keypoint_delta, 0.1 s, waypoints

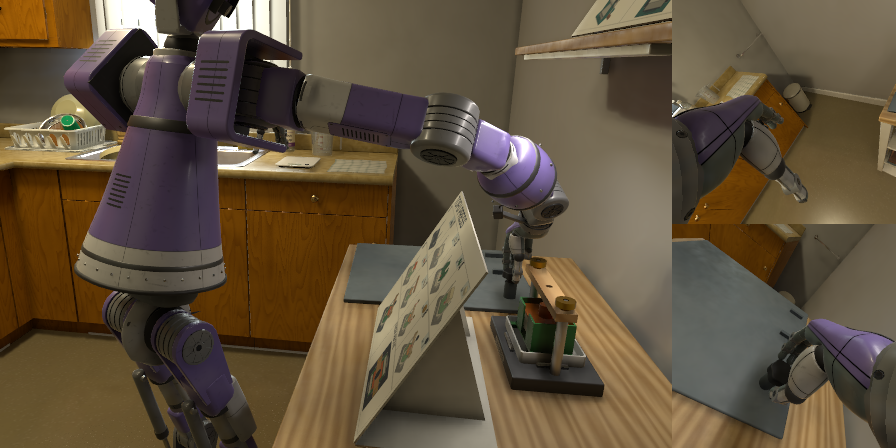R 390 424 1075, -1 100 1, 13 -1 99, 45, tips 15 17 125, 24 76 125, 6 77 125, -10 40 66. L -183 234 1522, 0 100 0, -62 0 -79, 96, tips 15 12 123, 21 -106 124, 4 -106 125, -13 -107 122. Base. Camera 1356, 0 29 96, 100 -2 0

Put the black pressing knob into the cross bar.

R499500500502500509502500491t500505500i500495500m500496500r500500499 L499499499502503502502499502 B500500500
